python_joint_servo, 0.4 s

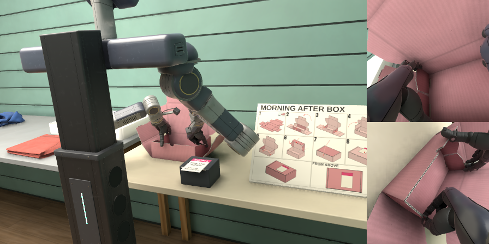R joints 35 43 -79 95 30 -70 -39, 509 -82 48, 43 -38 -82, 23 92 -30, 0, tips 13 37 124, 17 50 125, 6 45 63, -10 42 56, -22 41 51. L joints 34 38 -79 102 2 -92 66, 486 106 65, 3 1 -100, -96 -29 -3, 96, tips 16 36 107, 21 -130 107, 3 -135 104, -13 -131 104, -31 -125 84. Torso joints 568. Base. Camera -767 -640 532, 86 44 -25, 43 -90 -8
right.servo_j([0.619, 0.752, -1.386, 1.663, 0.529, -1.228, -0.681])
right.gripper.move(0.000)
right.move_thumb(0.013, 0.037, 0.124)
right.move_index(0.017, 0.050, 0.125)
right.move_middle(0.006, 0.045, 0.063)
right.move_ring(-0.010, 0.042, 0.056)
right.move_little(-0.022, 0.041, 0.051)
left.servo_j([0.589, 0.655, -1.383, 1.788, 0.035, -1.609, 1.155])
left.gripper.move(0.096)
left.move_thumb(0.016, 0.036, 0.107)
left.move_index(0.021, -0.130, 0.107)
left.move_middle(0.003, -0.135, 0.104)
left.move_ring(-0.013, -0.131, 0.104)
left.move_little(-0.031, -0.125, 0.084)
torso.move(0.568)
base.move(0.000, 0.000, 0.000)

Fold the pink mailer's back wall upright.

right.servo_j([0.615, 0.755, -1.383, 1.658, 0.532, -1.227, -0.683])
right.move_thumb(0.018, 0.062, 0.114)
right.move_index(0.022, 0.027, 0.113)
right.move_ring(-0.011, 0.042, 0.056)
right.move_little(-0.021, 0.041, 0.052)
left.servo_j([0.592, 0.647, -1.387, 1.762, 0.038, -1.591, 1.158])
left.move_thumb(0.018, 0.027, 0.113)
left.move_middle(0.005, -0.124, 0.113)
left.move_ring(-0.012, -0.131, 0.104)
left.move_little(-0.030, -0.125, 0.083)
torso.move(0.567)
